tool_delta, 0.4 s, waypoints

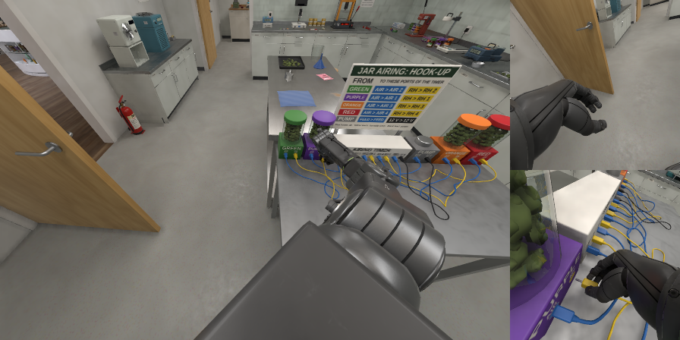R 351 616 628, -15 91 38, 97 21 -11, 9, tips 12 29 104, 21 50 106, 5 51 104, -8 36 47, -18 35 43. L -488 521 -137, 25 93 28, 73 0 -68, 21, tips 12 -22 105, 20 -56 106, 5 -56 105, -8 -34 56, -18 -33 50. Base. Head -42 48. Camera 661, 0 74 67, 100 0 0

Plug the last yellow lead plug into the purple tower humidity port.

R511500504499501502491t503520492i497488495m499492496r500500500l500500500 L500500500500500500500t500500500i499499500m500500500r500500499l501500499 B500500500
